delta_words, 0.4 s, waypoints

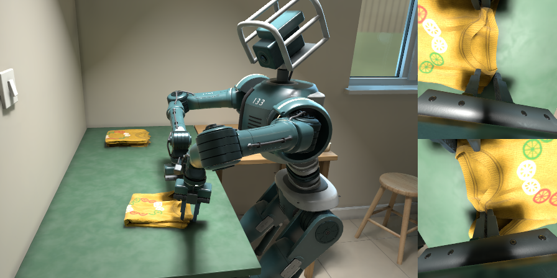R -82 597 1091, 1 100 -10, -98 -1 -22, 2. L -47 598 972, -12 99 9, 99 12 -1, 28. Base. Camera 616, 1 33 95, 100 -3 0

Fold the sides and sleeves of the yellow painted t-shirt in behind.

R down 1 tipaway 0 open 1 L left 2 down 2 tipaway 0 close 6 B500500500
